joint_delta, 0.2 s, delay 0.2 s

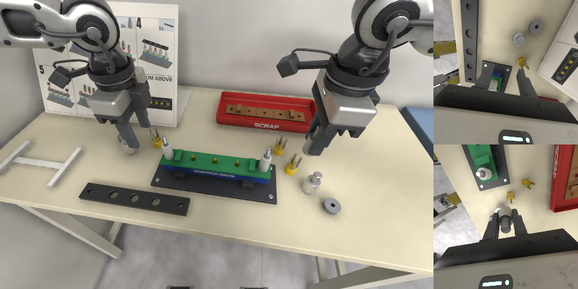R joints 99 51 -90 122 -82 93 -11, 363 -177 977, 0 0 -100, 99 -14 0, 27. L joints 114 43 -114 111 -77 77 -35, 409 171 951, 0 0 -100, 99 -14 0, 50. Torso joints 380. Base. Head 1 49. Camera 118 1 1250, 65 1 -76, 1 -100 0

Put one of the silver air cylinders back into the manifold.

R538308513420547499615473 L497557472447489504391500 T499 B500500500
